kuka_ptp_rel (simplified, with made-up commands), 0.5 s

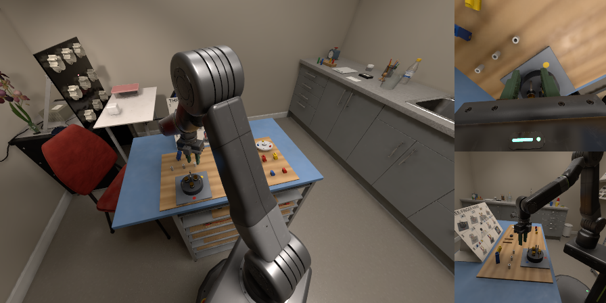R joints -71 41 82 1 58 55, 284 468 105, -1 -1 -100, 27 -96 1, 35. Torso joints 468. Base. Head 31 43. Camera -99 46 675, 62 38 -68, 52 -85 0

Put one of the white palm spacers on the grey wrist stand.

PTP_REL {A1 2.28, A2 7.73, A3 -8.11, A4 -0.47, A5 0.29, A6 3.23}
